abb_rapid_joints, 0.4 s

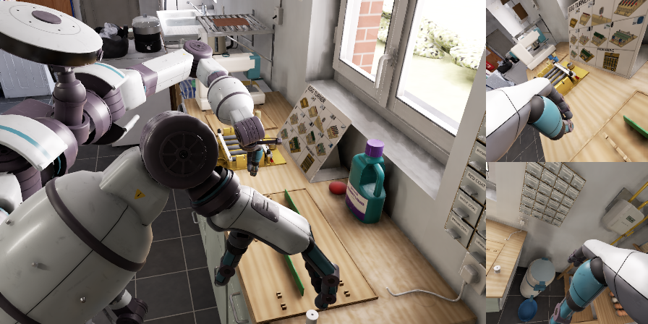R joints 98 72 -46 112 78 -94 34, 622 -423 478, 0 0 -100, 100 0 0, 119, tips 21 -14 152, 30 130 154, 6 130 155. L joints 113 73 -114 129 64 -108 155, 480 444 109, 0 -1 -100, 16 -99 1, 5, tips 22 -46 153, 29 -69 154, 5 -74 154. Torso joints 520. Base. Camera 644 -823 922, -14 84 -52, 99 17 1
T_ROB_R: MoveAbsJ [97.7,72.5,-45.6,111.6,78.3,-94.0,33.7], vmax, fine, tool0;
T_ROB_R: g_MoveTo 119.0;
T_ROB_R: Set_thumb [21.3,-13.5,151.9];
T_ROB_R: Set_index [29.9,129.6,153.6];
T_ROB_R: Set_middle [5.8,130.3,154.5];
T_ROB_L: MoveAbsJ [113.4,73.3,-114.3,128.5,64.4,-108.0,155.0], vmax, fine, tool0;
T_ROB_L: g_MoveTo 5.3;
T_ROB_L: Set_thumb [22.0,-45.8,152.7];
T_ROB_L: Set_index [29.4,-69.1,154.1];
T_ROB_L: Set_middle [5.5,-74.0,153.8];
Set_torso [519.9];
Set_base [0.0,0.0,0.0];

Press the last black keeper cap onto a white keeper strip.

T_ROB_R: MoveAbsJ [97.7,72.4,-45.7,111.5,78.2,-94.0,33.6], vmax, fine, tool0;
T_ROB_R: Set_thumb [21.3,-13.4,152.0];
T_ROB_R: Set_index [30.0,129.5,153.6];
T_ROB_R: Set_middle [5.7,130.2,154.5];
T_ROB_L: MoveAbsJ [113.0,87.6,-113.3,132.1,58.6,-108.3,146.6], vmax, fine, tool0;
T_ROB_L: g_MoveTo 0.0;
T_ROB_L: Set_thumb [22.8,-56.9,149.0];
T_ROB_L: Set_index [29.1,-63.8,152.2];
T_ROB_L: Set_middle [6.0,-68.7,151.5];
Set_base [0.1,-0.1,0.0];
